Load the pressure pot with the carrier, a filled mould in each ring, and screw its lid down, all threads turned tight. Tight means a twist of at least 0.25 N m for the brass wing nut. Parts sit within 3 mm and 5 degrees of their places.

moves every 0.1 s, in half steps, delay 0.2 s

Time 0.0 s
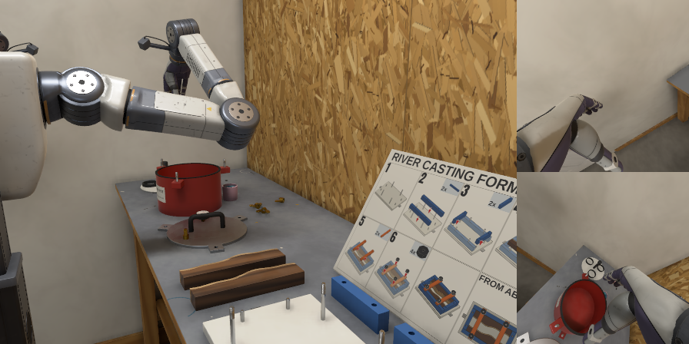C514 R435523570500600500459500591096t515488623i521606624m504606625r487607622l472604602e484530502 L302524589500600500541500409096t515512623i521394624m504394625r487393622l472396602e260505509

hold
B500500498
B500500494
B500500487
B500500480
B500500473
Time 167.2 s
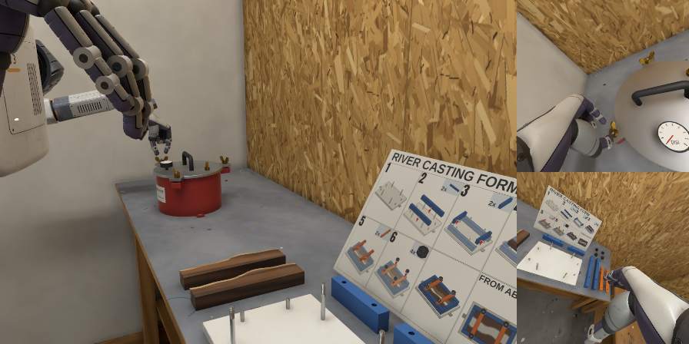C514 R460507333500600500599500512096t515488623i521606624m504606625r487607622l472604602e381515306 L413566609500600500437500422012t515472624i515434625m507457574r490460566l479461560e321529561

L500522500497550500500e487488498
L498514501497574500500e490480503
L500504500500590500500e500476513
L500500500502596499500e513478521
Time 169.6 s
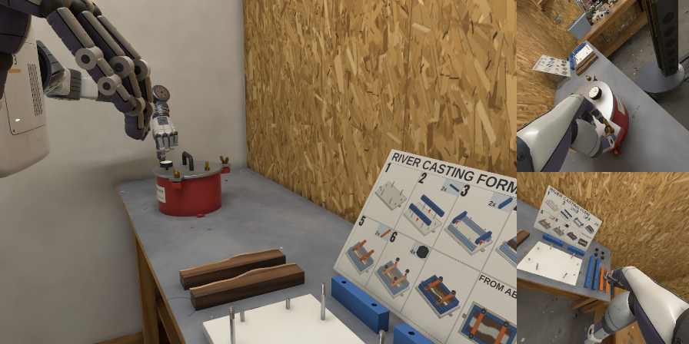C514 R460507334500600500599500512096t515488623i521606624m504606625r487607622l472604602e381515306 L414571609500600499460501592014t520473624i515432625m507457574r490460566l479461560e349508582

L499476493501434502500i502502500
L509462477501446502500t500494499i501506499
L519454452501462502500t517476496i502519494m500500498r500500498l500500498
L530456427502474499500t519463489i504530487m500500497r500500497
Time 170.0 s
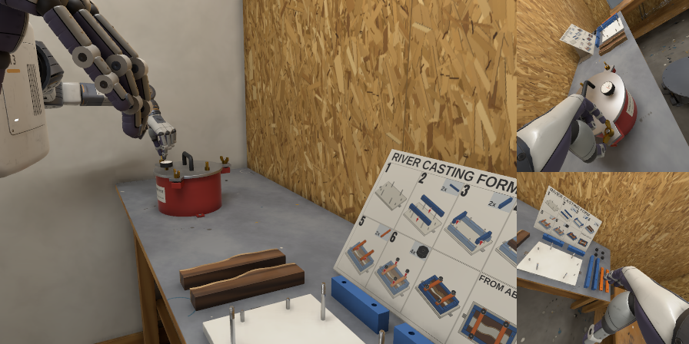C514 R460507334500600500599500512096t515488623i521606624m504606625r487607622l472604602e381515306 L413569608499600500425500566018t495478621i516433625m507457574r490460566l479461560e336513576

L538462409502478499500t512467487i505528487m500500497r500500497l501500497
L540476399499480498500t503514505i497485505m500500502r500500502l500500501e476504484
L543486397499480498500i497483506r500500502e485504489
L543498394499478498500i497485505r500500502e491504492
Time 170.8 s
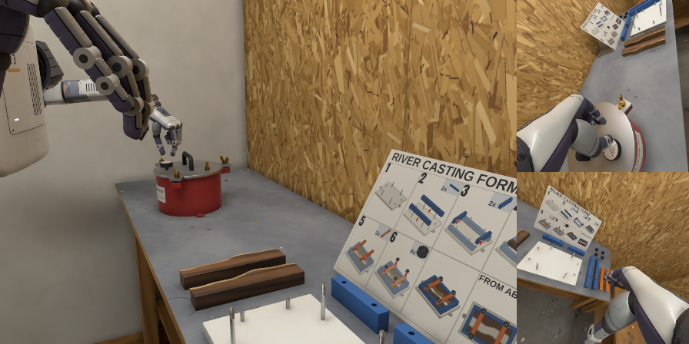C514 R460507333500600500599500512096t515488623i521606624m504606625r487607622l472604602e381515306 L427561573499600501408499538011t515472624i515435626m507457574r490460566l478461559e326513571

L524522442499488498500e518496511
L515514466499492498500e514502507
L505506485
hold
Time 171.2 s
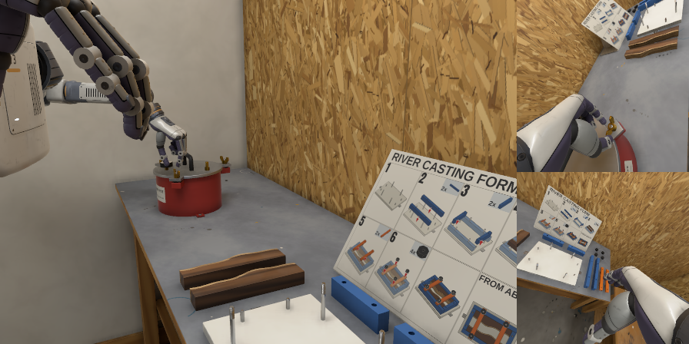C514 R460507333500600500599500512096t515488623i521606624m504606625r487607622l472604602e381515306 L433566559500600501404499529011t515472624i515435626m507457574r490460566l478461559e329510573

hold
L500500500
hold
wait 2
L501506502
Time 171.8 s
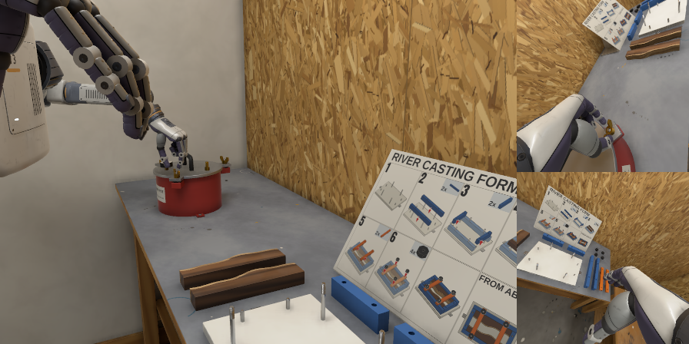C514 R460507333500600500599500512096t515488623i521606624m504606625r487607622l472604602e381515306 L434566557500600501404500528011t515472624i515435626m507457574r490460566l478461559e330511574

L505512503
L508520503498508501500
L510524505498520501500
L507520505498546501500
L505512503500568500500e545492522
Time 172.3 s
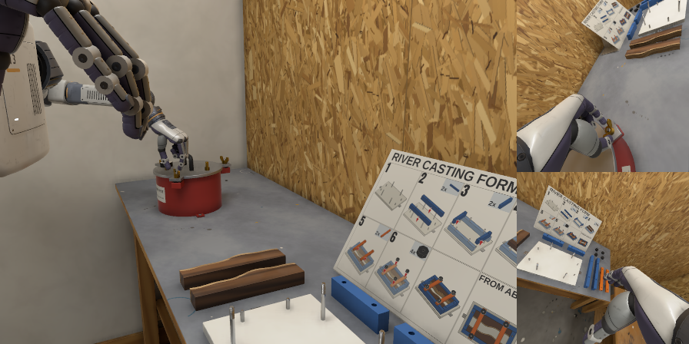C514 R460507333500600500599500512096t515488623i521606624m504606625r487607622l472604602e381515306 L434568558500600500404500529011t515472624i515435626m507457574r490460566l478461559e331510574

L503502500500586500500e559478529
L500500500500594500500e573460532
L500500500500598500500
L500500500497596500500
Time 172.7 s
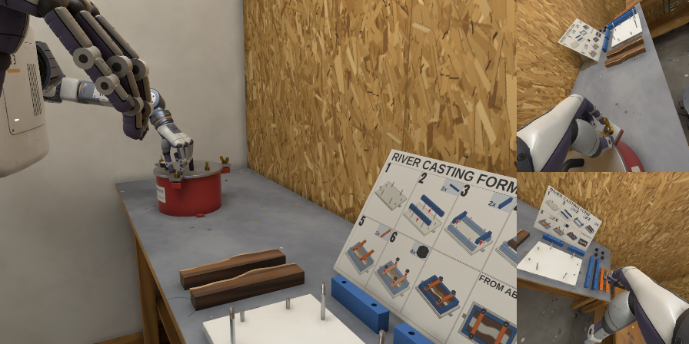C514 R460507333500600500599500512096t515488623i521606624m504606625r487607622l472604602e381515306 L435571558499600500423499564012t516473624i515434626m507457574r490460566l478461559e339508579

L500500500497598500500i501501499
L500500500500596500500
L500500497500598500500
L499500498500596500500t497499500
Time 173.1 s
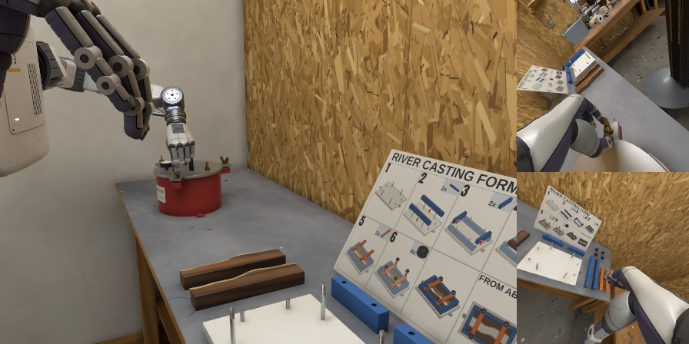C514 R460507333500600500599500512096t515488623i521606624m504606625r487607622l472604602e381515306 L436571559499600500476500597013t516473624i515433626m507457574r490460566l478461559e356500584

L499500498498598501500t497498500
L497500500500598500500t496493499i501506499m500500499r500500499
L494500500500596500500t496488497i502512497m500500497r500500497l501500497
L493500501500590500500t494486496i502514496
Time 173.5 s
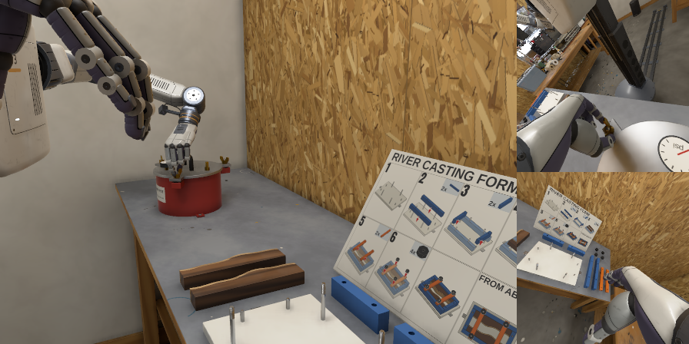C514 R460507333500600500599500512096t515488623i521606624m504606625r487607622l472604602e381515306 L436571558500600500539500592013t520473625i515432625m507457574r490460566l478461559e375494585

L491500502501570502500t493489497i502512497m500500497r500500497
L491500505501550502500t491491498i502510498m500500497r500500497l501499498
L492500507501528502500t489492498m500500497l501499498
L491500508i501509498m500500497r500500497l500500498
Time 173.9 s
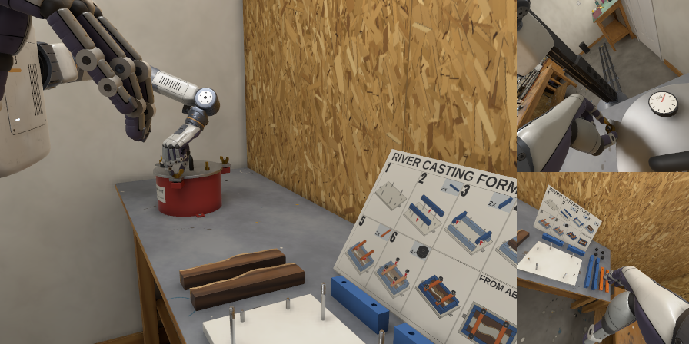C514 R460508333500600500599500512096t515488623i521606624m504606625r487607622l472604602e381515306 L437571557500600500582500557011t527471624i515433625m507457571r490460563l479461556e387492584

Lt487494499i501508498m500500497r500500497l500500498
Lt487496499i501506498m500500497r500499498
Lt487497500i501505499m499499498l500499499
L491500511500498500500t489498500i501504499m499499500r500499500l500499500
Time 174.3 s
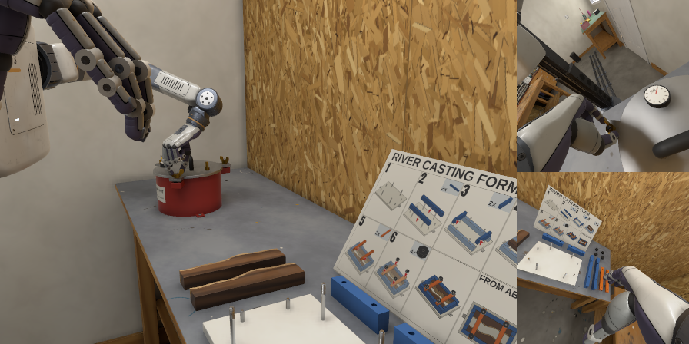C514 R460508333500600500599500512096t515488623i521606624m504606625r487607622l472604602e381515306 L437571557499600500588501548011t529471624i515433625m507457568r490460560l479460554e389492583

L491500511500486500500t488500500i501502500m500500502r500500503l500500502
L489502512502464499500t488503500i500499500m500500504r500501504l501501506
L486502512503438500500t489504500i501498500l500501505
L486496512503420500500t490504500r500500502l500501504
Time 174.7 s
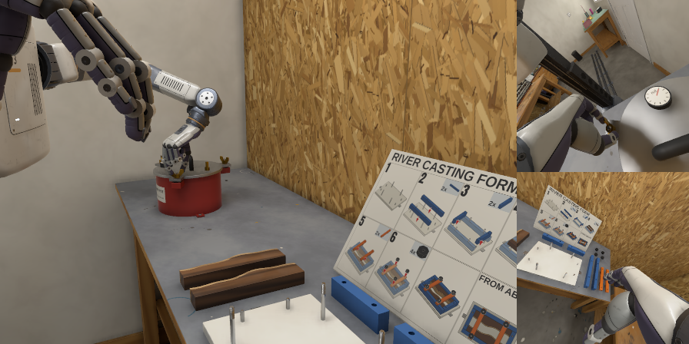C514 R460508333500600500599500512096t515488623i521606624m504606625r487607622l472604602e381515306 L437571557500600499585501552013t527472624i515432626m506456566r490459559l479459554e388492583

L488488510500414500500t491503500m500500502r500500502
L490468506502418499500t496512500i501488500m500500502
L493446501502430499500t499515500i501482499m500500502r500500502
L488428486502440499500t501513500m500500504
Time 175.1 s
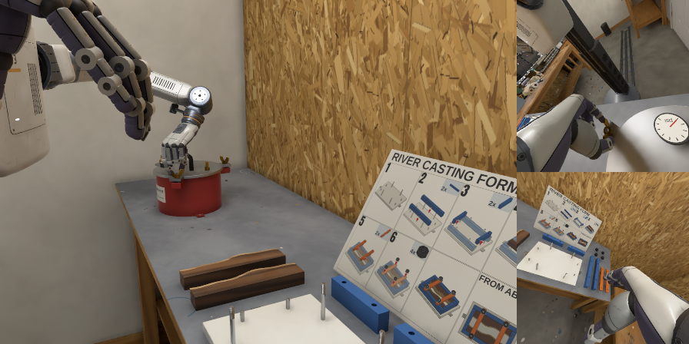C514 R460507333500600500599500512096t515488623i521606624m504606625r487607622l472604602e381515306 L435570559499600500552500585018t515476624i515430626m506456570r491460563l479461559e377495585

L480422467499450498500i500494500r499500502
L467420449499456498500t501502500i499501500e412528486
L455424436500462500500e418536484
L450428427500466500500e428538480
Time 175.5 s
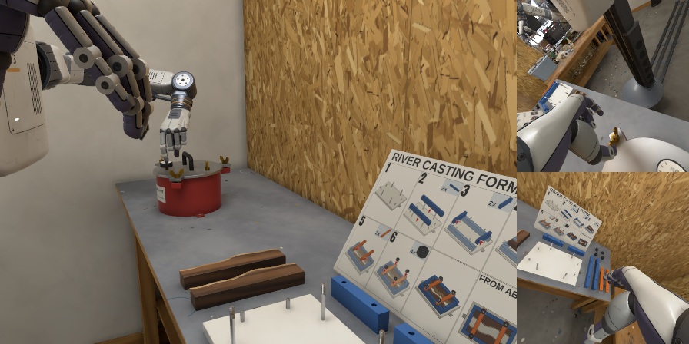C514 R460507333500600500599500512096t515488623i521606624m504606625r487607622l472604602e381515306 L432558557500600500513500599041t514490624i516413625m506456574r490460565l479461559e360497585

L449432425500468500500i500501500
L458442436498472501500
L468458454498480501500
L482476473498488501500
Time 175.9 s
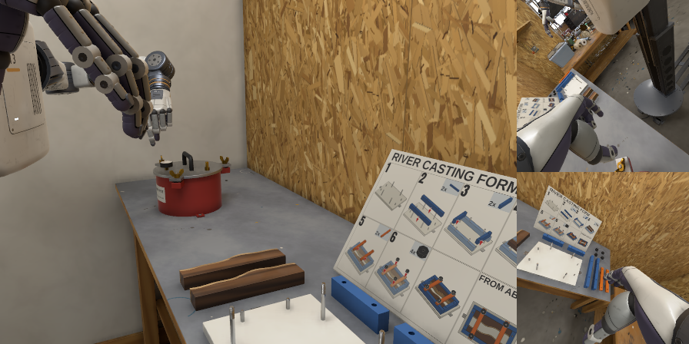C514 R460507333500600500599500512096t515488623i521606624m504606625r487607622l472604602e381514306 L423543543500600501489499599040t515491624i515415625m506456575r490460566l479461559e346504581

L494490490
hold
hold
L500500500
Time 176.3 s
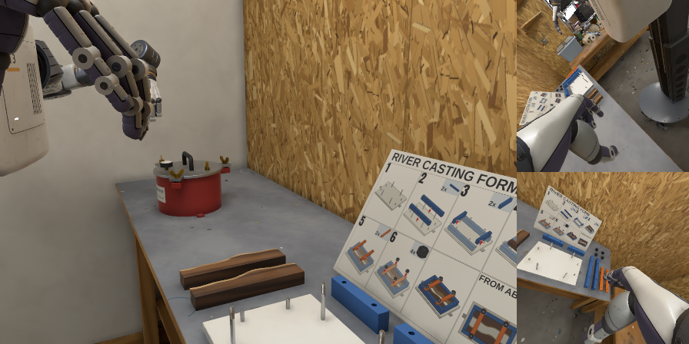C514 R460507333500600500599500512096t515488623i521606624m504606625r487607622l472604602e381514306 L419538537500600501479499598040t515491624i515416625m506456575r490460566l479461559e341506579

hold
hold
hold
hold
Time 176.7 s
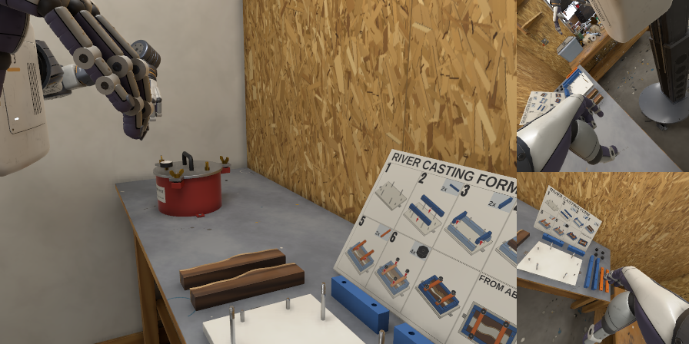C514 R460507333500600500599500512096t515488623i521606624m504606625r487607622l472604602e381514306 L419538537500600500479500598040t515491624i515416625m506456575r490460566l479461559e341506579

hold
hold
hold
hold
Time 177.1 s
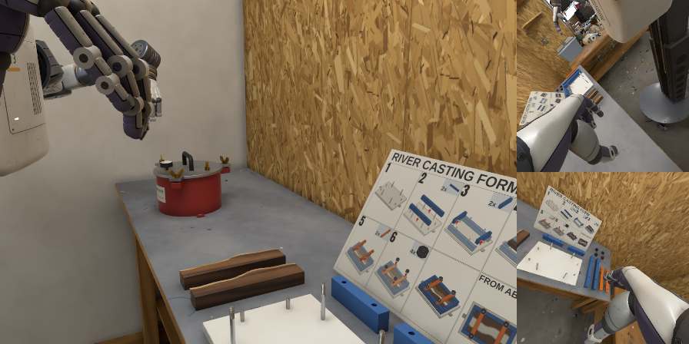C514 R460507333500600500599500512096t515488623i521606624m504606625r487607622l472604602e381514306 L419538537500600500479500598040t515491624i515416625m506456575r490460566l479461559e341506579

done
